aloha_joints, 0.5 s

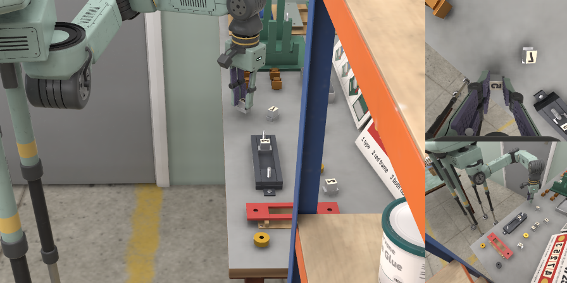R joints -77 97 78 115 79 98 99, 636 138 832, 0 0 -100, 65 -76 0, 20. Torso joints 556. Camera 421 -1228 1601, 8 84 -54, 99 -10 -1
[-1.341, 1.690, 1.367, 2.012, 1.375, 1.706, 1.733, 0.17, 0.556]

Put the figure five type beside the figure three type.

[-1.149, 1.870, 1.348, 2.000, 1.207, 1.647, 1.149, 0.09, 0.556]
